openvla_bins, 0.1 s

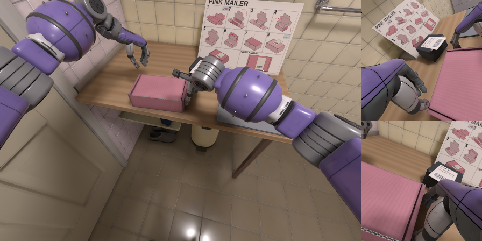R 31 -102 608, -27 54 80, 24 -77 59, 67, tips 14 7 125, 20 89 126, 4 90 125, -12 92 122. L -160 -228 599, 0 61 79, -81 46 -36, 14, tips 15 -32 124, 21 -61 125, 4 -62 125, -13 -62 122. Base. Head 7 53. Camera 1287, 0 -61 -79

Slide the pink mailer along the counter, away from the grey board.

124 128 129 128 128 128 207 128 127 128 128 128 128 128 128 128 128 128 128 128 128 128 128 128 128 38 128 128 128 128 128 128 128 128 128 128 128 128 128 128 128 128 128
